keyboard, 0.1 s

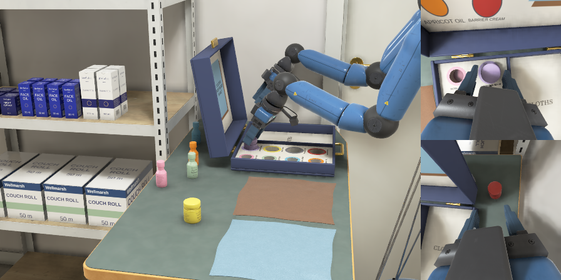R 173 546 2005, -62 79 -2, -4 0 100, 58. L 126 589 1690, -44 86 24, 47 0 88, 57. Base. Camera 661, -1 33 94, 100 2 0

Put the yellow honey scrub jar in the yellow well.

L> d2 r11 s1
